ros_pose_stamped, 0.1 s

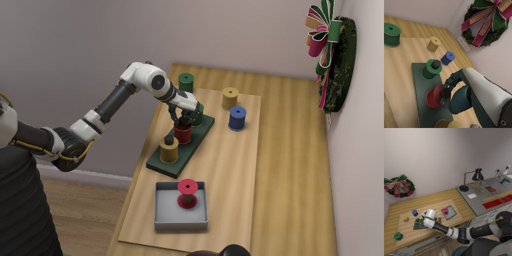R 584 -240 1000, 1 1 -100, 90 -44 0, 22, tips 14 28 124, 24 65 126, 6 65 125, -10 43 56, -22 42 51. Base. Camera -198 -976 1945, 55 49 -67, 69 -73 3
pose: {position: {x: 0.5842, y: -0.2402, z: 0.9999}, orientation: {x: -0.848, y: -0.530, z: -0.005, w: 0.002}}
gripper: {position: 0.0223}
thumb: {thumb_x: 0.0145, thumb_y: 0.0275, thumb_z: 0.1241}
index: {index_x: 0.0239, index_y: 0.0646, index_z: 0.1257}
middle: {middle_x: 0.0060, middle_y: 0.0652, middle_z: 0.1248}
ring: {ring_x: -0.0102, ring_y: 0.0427, ring_z: 0.0561}
little: {little_x: -0.0218, little_y: 0.0415, little_z: 0.0512}
base: {forward: 0.0000, left: 0.0000, turn_left: 0.000}

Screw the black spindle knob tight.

pose: {position: {x: 0.5845, y: -0.2391, z: 0.9993}, orientation: {x: -0.952, y: -0.305, z: 0.001, w: 0.001}}
gripper: {position: 0.0077}
thumb: {thumb_x: 0.0165, thumb_y: 0.0395, thumb_z: 0.1211}
index: {index_x: 0.0228, index_y: 0.0548, index_z: 0.1238}
middle: {middle_x: 0.0060, middle_y: 0.0574, middle_z: 0.1229}
ring: {ring_x: -0.0104, ring_y: 0.0430, ring_z: 0.0558}
little: {little_x: -0.0214, little_y: 0.0416, little_z: 0.0513}
base: {forward: 0.0001, left: 0.0000, turn_left: 0.000}
